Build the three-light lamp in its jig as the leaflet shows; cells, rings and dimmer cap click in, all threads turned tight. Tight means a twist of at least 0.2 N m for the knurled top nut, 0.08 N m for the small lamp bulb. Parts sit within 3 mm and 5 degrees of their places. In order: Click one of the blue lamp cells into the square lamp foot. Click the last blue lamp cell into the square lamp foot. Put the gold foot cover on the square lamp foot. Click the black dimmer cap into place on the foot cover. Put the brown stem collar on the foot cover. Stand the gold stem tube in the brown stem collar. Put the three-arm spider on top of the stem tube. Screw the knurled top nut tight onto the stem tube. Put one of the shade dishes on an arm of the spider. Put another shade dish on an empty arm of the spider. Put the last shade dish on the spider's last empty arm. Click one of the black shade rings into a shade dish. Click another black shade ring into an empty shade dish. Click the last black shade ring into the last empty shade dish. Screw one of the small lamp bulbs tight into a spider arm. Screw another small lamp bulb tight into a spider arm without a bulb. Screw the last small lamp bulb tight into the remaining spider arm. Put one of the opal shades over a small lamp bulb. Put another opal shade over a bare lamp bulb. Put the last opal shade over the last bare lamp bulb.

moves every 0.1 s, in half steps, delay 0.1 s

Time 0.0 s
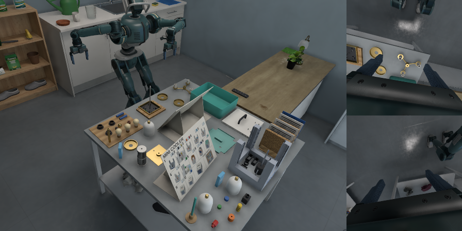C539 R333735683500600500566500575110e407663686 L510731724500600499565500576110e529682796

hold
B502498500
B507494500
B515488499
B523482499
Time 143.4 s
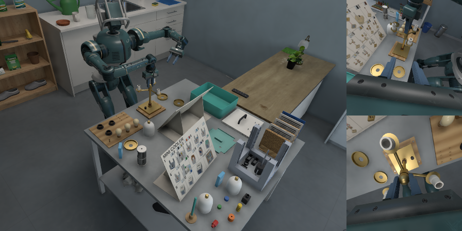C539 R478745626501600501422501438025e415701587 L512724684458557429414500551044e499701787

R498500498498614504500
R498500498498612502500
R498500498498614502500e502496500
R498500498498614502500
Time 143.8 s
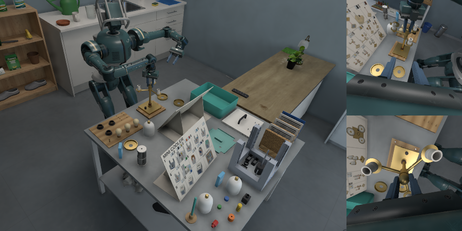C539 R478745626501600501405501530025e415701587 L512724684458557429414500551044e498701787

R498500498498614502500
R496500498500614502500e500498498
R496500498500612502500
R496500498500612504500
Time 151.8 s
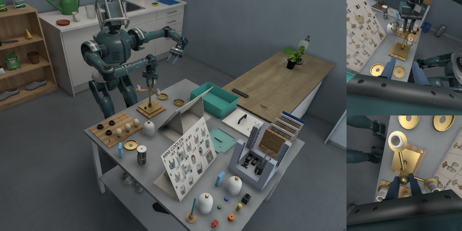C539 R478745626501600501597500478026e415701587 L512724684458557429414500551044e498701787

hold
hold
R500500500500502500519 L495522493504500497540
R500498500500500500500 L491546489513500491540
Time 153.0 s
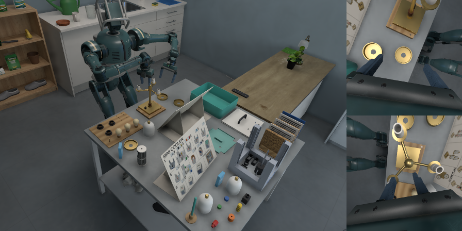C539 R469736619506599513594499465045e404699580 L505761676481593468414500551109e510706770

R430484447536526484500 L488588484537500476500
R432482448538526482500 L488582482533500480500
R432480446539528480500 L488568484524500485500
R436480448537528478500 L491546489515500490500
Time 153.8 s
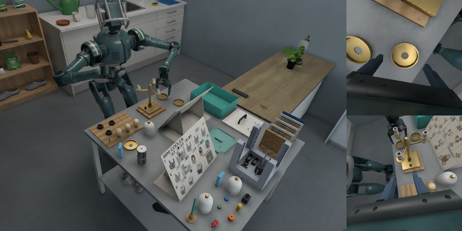C539 R438727595549571550572500431045e344709574 L501786671500600500414500551109e517716742

R447482451518516482500
R462488465512510487500
R478494479507506493500
R487498488
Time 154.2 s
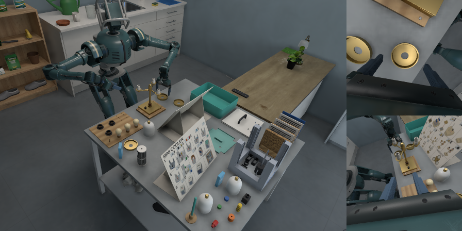C539 R428724585563558552564500423045e325704582 L501786671500600500414500551109e517716742

R495500495
hold
hold
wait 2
L500512500
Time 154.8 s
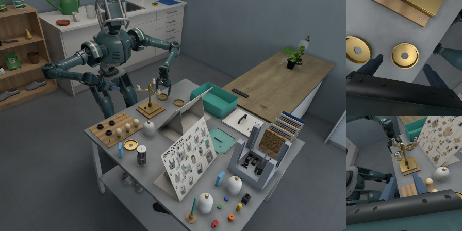C539 R427723584563557552564500423045e324703583 L501786671500600500414500551109e517716742

L498526502
L498540504
L498546502
L500540502
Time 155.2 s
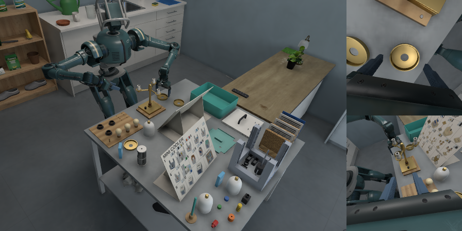C539 R427723584563557552564500423045e324703583 L501791671500600500414500551109e517718742

L500528500
L500516500
L500510500
hold
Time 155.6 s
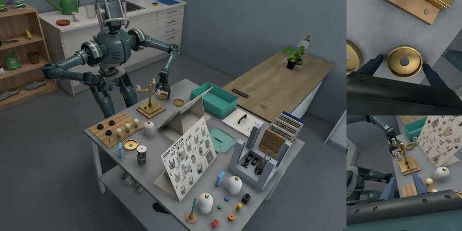C539 R427723584563557552564500423045e324703583 L501798671500600500414500551109e516721741

hold
hold
L500500500500500500460
L500500500500500500460
L500500500500500500460
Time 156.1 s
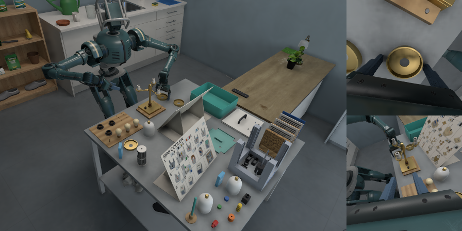C539 R427723584563557552564500423045e324703583 L501798671500600500414500551103e516721741

L500500500500500500460
L500500500500500500460
L500500500500500500490
L500492500500500500490
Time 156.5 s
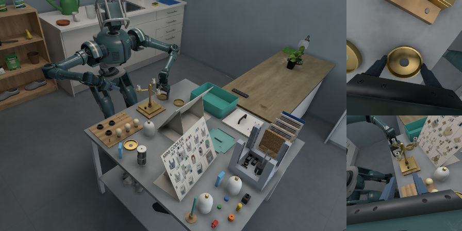C539 R427723584563557552564500423045e324703583 L501798671500600500414500551086e516721741

L500480500500500500490
L500464500
L500446500
L498428498
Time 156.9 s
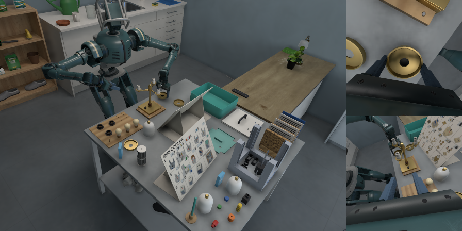C539 R427723584563557552564500423045e324703583 L501792671500600500414500551086e516720742

L497414496e508460503
L493406493e508456499
L489404491e507458493
L488404486
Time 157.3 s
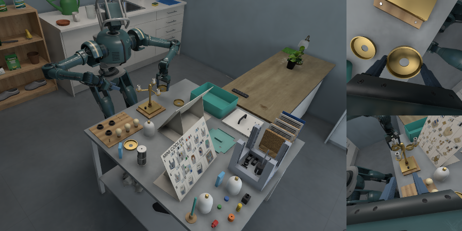C539 R427723584563557552564500423045e324703583 L500773670500600499414500551086e518712742

L488406484
L488408484502502500500
L486406486
L482408480
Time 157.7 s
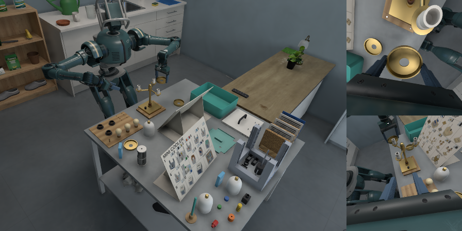C539 R427723584563557552564500423045e324703583 L497752667500600500414500552086e519703738

L477414473
L472436468
L468468464
L473492471
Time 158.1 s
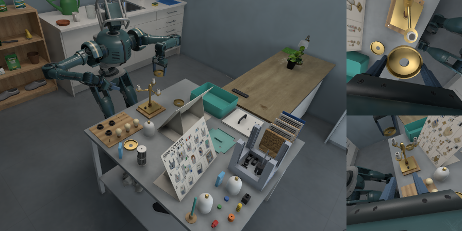C539 R427723584563557552564500423045e324703583 L491735660500600500414500552086e518695730

L484500482
L493500491
L497500496
hold
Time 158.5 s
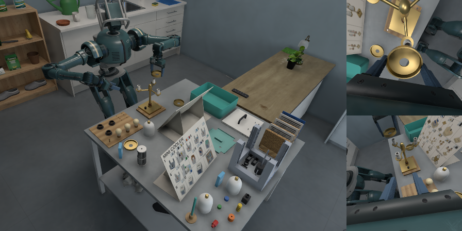C539 R427723584563557552564500423045e324703583 L488735657500600500414500551086e518694724

hold
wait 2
L493502489
L485506476
L478510463e492492463
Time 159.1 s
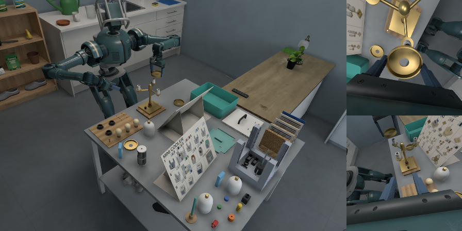C539 R427723584563557552564500423045e324703583 L488735656500600500414500551086e517694722

L475512459e491494459
L483512472
L493514489
R500500500 L500514498
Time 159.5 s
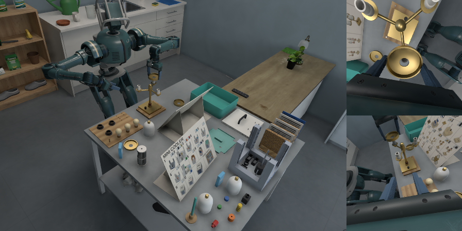C539 R427723584563557552564500423045e324703583 L483738648500600500414500552086e516694714

L500512500
L500512502
L500512502
L500506500
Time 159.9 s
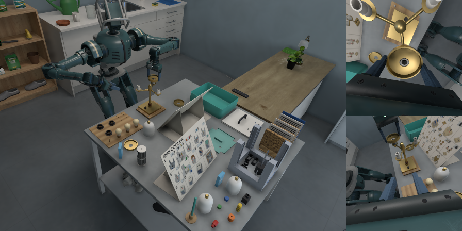C539 R427723584563557552564500423045e324703583 L483741648500600500414500552086e516695714

hold
hold
hold
L500512500
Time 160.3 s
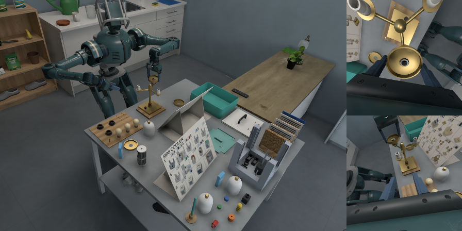C539 R427723584563557552564500423045e324703583 L483742648500600500414500552086e516696714

L500524500
L500528500
L500526500
L500520500
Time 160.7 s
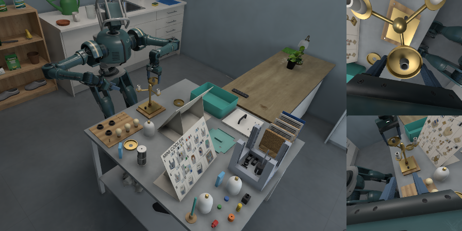C539 R427723584563557552564500423045e324703583 L483747648500600500414500552086e516698714

L500510500
hold
L500502500
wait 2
L500502500500500500523
L500500500
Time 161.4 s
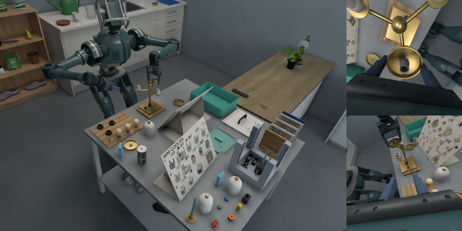C539 R427723584563557552564500423045e324703583 L483749648500600500414500552086e516699715

L500494500
L500486500
L502470500
L510456501
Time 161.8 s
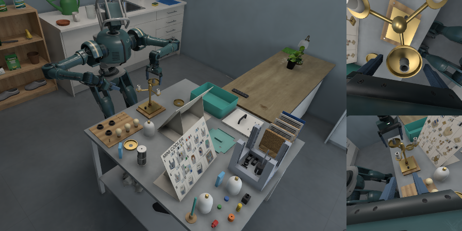C539 R427723584563557552564500423045e324703583 L483747648500600500414500552109e516699715

L544460505
L579472509
L601492512
L604512510
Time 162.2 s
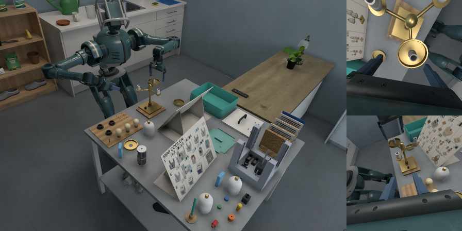C539 R427723584563557552564500423045e324703583 L492739649500600500414500552109e517695719

L596538509
L581560510
L568580508
L560590505
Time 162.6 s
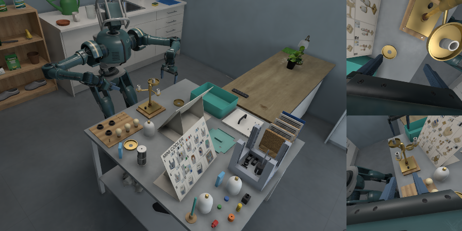C539 R427723584563557552564500423045e324703583 L513746652499600500414499552109e518699725

L554594504
L552592504498498500500
L552592504
L550590504
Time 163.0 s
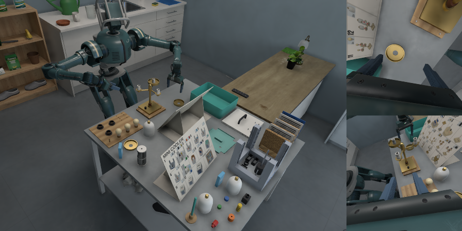C539 R427723584563557552564500423045e324703583 L526767653499600500414499551109e518708727

L538572504
L530554504
L518532500
L508518499
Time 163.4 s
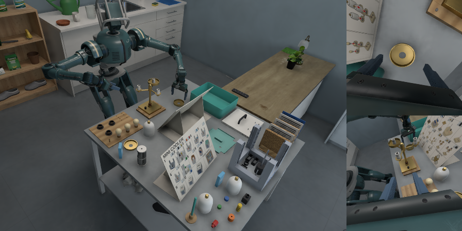C539 R427723584563558552564500423045e324703583 L534782654499600500414499551109e517715725

L504506498
hold
hold
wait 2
L500512502
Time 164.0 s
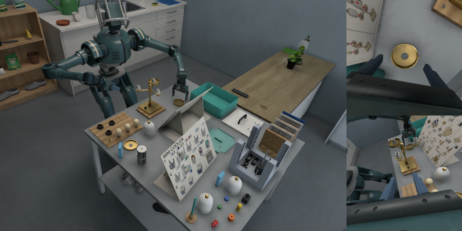C539 R427723584563557552564500423045e324703583 L536786654500600500414500551109e517716725

L500528504
L500540504
L500544502
L500540502
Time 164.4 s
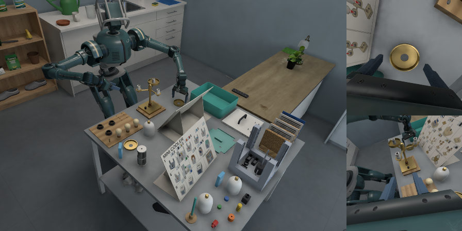C539 R427723584563557552564500423045e324703583 L536791655500600500414500551109e516719724

L500528502
L500516500
L500510500
hold
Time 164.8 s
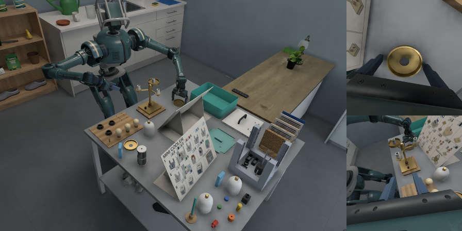C539 R427723584563557552564500423045e324703583 L536798655500600500414500551109e515722724

L500502498
hold
L500500500
L500498500498500500460
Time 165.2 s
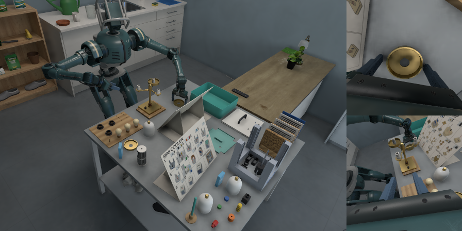C539 R427723584563557552564500423045e324703583 L536798655500600500414500551109e515722723

L500498500500500500460
L500500500500500500460
L500500500500500500460
L500500500500500500490
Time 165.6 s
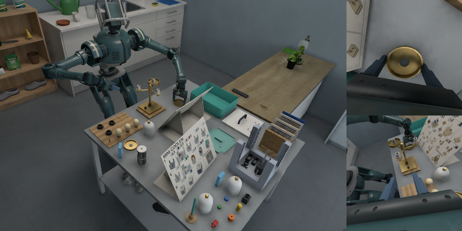C539 R427723584563557552564500423045e324703583 L536798655500600500414500551089e515722723

L500500500500500500490
L500498500500500500490
L500486500
L500470500
L497450496
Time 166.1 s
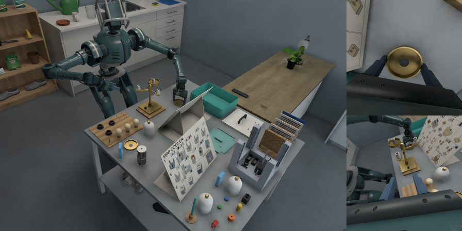C539 R427723584563557552564500423045e324703583 L536797655500600500414500551088e515721724

L489434491500498500500e510462503
L480418482500496500500e509458495
L473408473502496500500
L470402468502496500500
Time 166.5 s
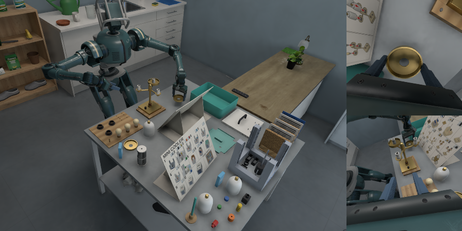C539 R427723584563557552564500423045e324703583 L534783653500600499413500550088e517714724

L469402470500494500500
L469402470500492500500
L469404470500492500500
L470404468500494500500
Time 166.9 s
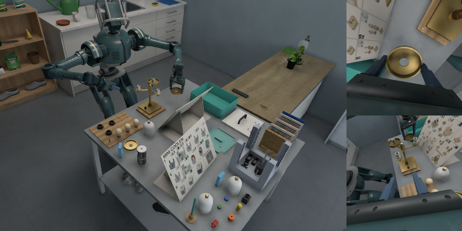C539 R427723584563557552564500423045e324703583 L527761646500600500411500545088e517705720

L466406466502494500500
L457418457502494500500
L446434445500494500500
L437460434500494500500
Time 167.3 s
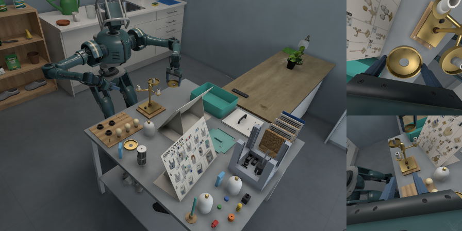C539 R427723584563558552564500423045e324703583 L519741638500600500409500541088e515696711

L434482430500494500500
L445494441500496500500
L459500457
L475500475498498500500
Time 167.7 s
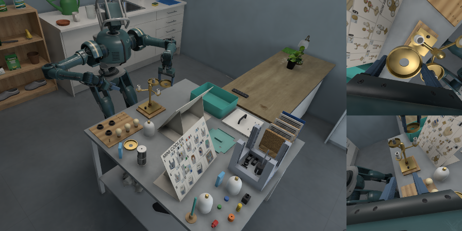C539 R427723584563557552564500423045e324703583 L506735623500600501407500537088e508693697

L486500486
L495500493
hold
hold
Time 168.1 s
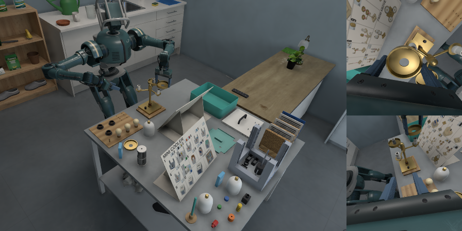C539 R427723584563557552564500423045e324703583 L502735619500600500407500536088e506692693

hold
hold
L489502493
L478506481
L467508474
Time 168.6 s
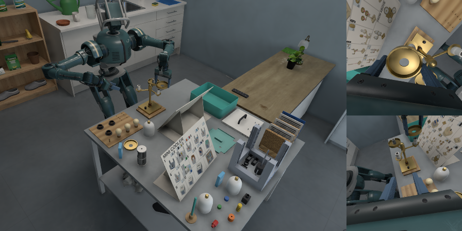C539 R427723584563557552564500423045e324703583 L500735618500600500407500536088e506692692

L465510472
L476514481
L491514493
L498514500
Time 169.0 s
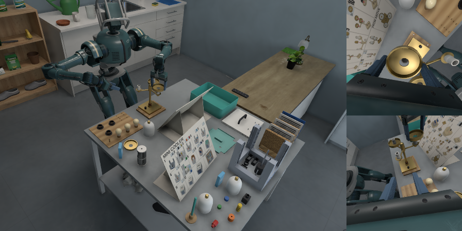C539 R427723584563557552564500423045e324703583 L495738613500600500407500536088e502693687

L500512500
L500512500
L500510500
L500506500
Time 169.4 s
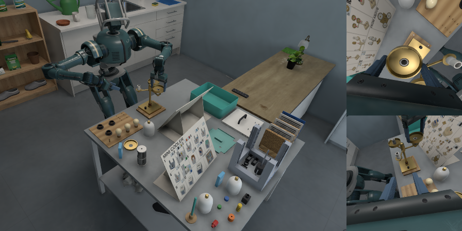C539 R427723584563557552564500423045e324703583 L494741613500600500407500536088e502695687

hold
hold
hold
L500512500
L500524500
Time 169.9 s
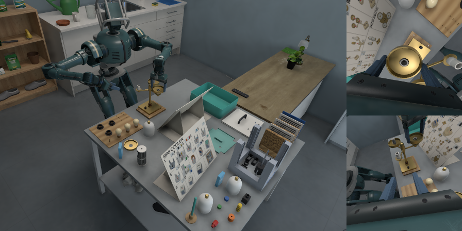C539 R427723584563557552564500423045e324703583 L494742613500600500407500536088e502695687

L500528500
L500524500
L500518500
L500512500
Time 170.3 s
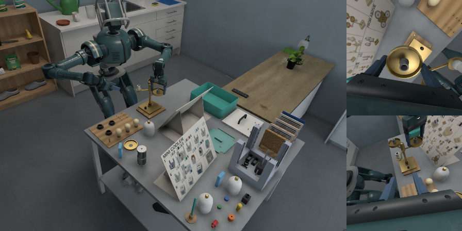C539 R427723584563557552564500423045e324703583 L494748613500600500407500536088e502698687

hold
hold
R508510487487492494540 L500500500500500500511
R515518472471482491540
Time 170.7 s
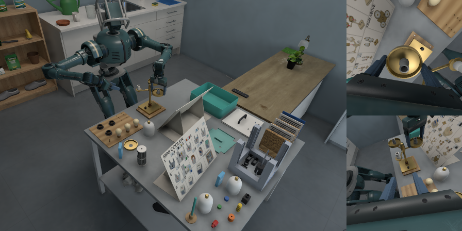C539 R427724584563558552565498424045e324703583 L494748613500600500407500536088e502699687

R521526462455470487540 L500496500
R523530456446462483540 L500488500
R523530456442456483540 L500472502
R523528458441454485537e538510482 L501458506
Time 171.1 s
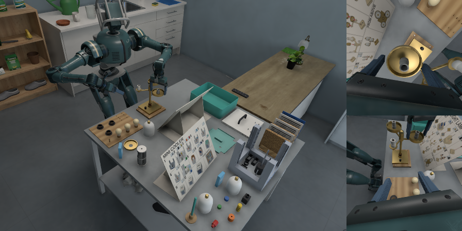C539 R432729575558569544579467448077e331707579 L494747613500600500407500536099e502698687

R521526460445454487500e538506484 L508454531492502503500
R519524462445452489500e536506486 L515456558483504506500
R518524466447448492500 L521468575477504509500
R518524464448446494500 L520480583474504513500
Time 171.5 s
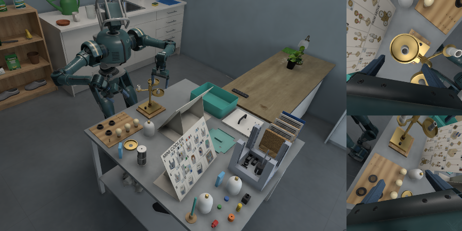C539 R436735566550581531585448498109e340709576 L497737622497600491408501538099e508695696

R516524464450446496500 L520486583470506517500
R516522466452446498500 L520486583468506516500
R516520466454442501500 L522484585466506518500
R516520466453442505500 L520482585466508518500e501526647
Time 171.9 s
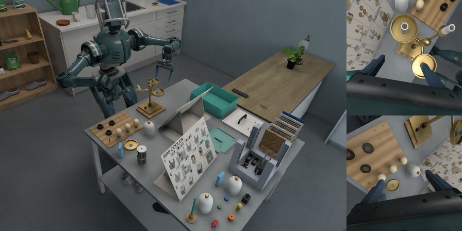C539 R440740558541590518574456552109e348711573 L501733640486594468409501541099e518701725

R514522465455440507500 L520482583466508518500
R514520467459438507500 L520480583465506520500
R516520468461440509500 L520482583467506520500
R516518466460438513500 L522480585468506518500
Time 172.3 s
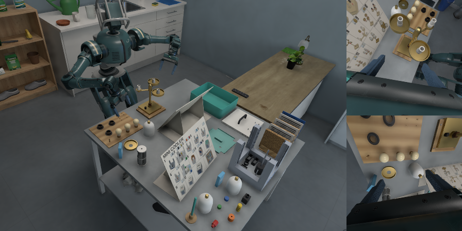C539 R443745551530595503542484589109e357711572 L506729659472579445411500546099e515706757

R514518465464438516500 L522480585470506517500
R514520465466436518500e537488496 L520480583474506515500
R516520466467436520500e536492498 L516484568480504512500
R516518464469436523500e536496500 L514488550487502509500
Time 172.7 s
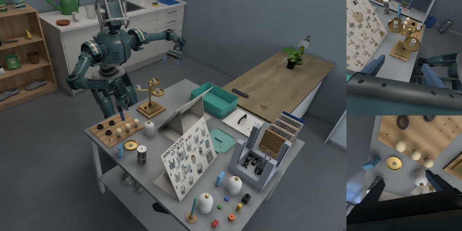C539 R446749543519597488495513599109e365710571 L510725678461562432413501550099e504705781

R516520464471438527500e540494501 L509494529493502505500
R516520464472438529500 L502498514
R518522464474438531500 L501500506
R519524462476438531500 L502500502
